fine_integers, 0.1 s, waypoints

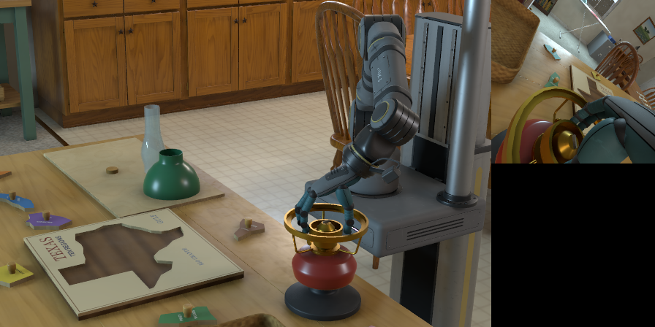R 411 328 148, -1 0 -100, 84 -54 0, 58, tips 13 3 105, 17 74 105, 3 74 106. Base. Camera 1151 1360 720, -46 -82 -34, -87 49 1
41056,32832,14768,-27537,-15114,91,5801,1340,341,10492,1715,7440,10510,350,7364,10561,0,0,0

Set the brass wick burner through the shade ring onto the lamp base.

41008,32755,14791,-21998,-22437,28,6464,1342,147,10489,1715,7826,10505,394,7860,10559,4,-61,1
